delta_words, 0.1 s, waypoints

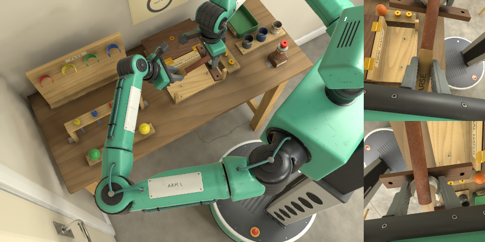R 103 988 653, 8 100 0, -42 4 91, 47. L -9 1011 602, 64 70 31, 41 3 -91, 21. Base. Camera 1261, 0 92 39, 100 0 0

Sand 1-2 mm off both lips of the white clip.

R away 1 tipleft 1 close 6 L right 60 up 19 away 11 close 21 B500500500
